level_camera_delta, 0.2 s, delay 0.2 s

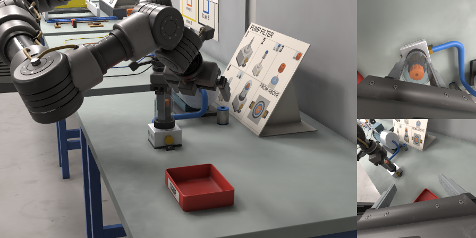R 49 364 1305, 24 63 74, 93 7 -37, 110. L -42 502 1590, 0 100 0, 27 0 96, 56. Base. Camera 596, 0 31 95, 100 1 0

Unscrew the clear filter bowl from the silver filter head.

R499499500500500500500 L497498498500399501490 B500500500
